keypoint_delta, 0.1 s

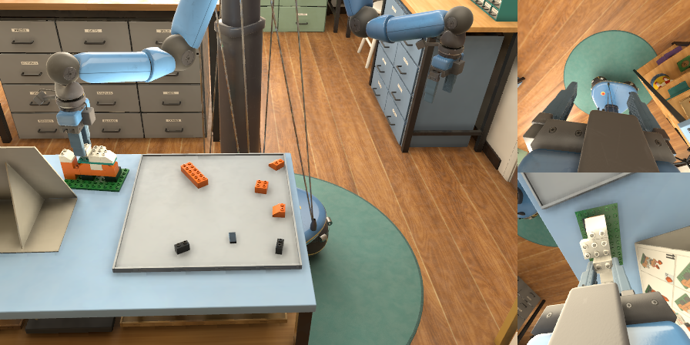R -447 732 1066, 0 100 0, -8 0 -100, 30. L 560 691 1330, 0 100 0, -74 0 -67, 94. Base. Camera 1698, 1 60 80, 100 -2 0

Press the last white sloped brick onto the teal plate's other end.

R501506501497500469502500530 L500500500 B500500500
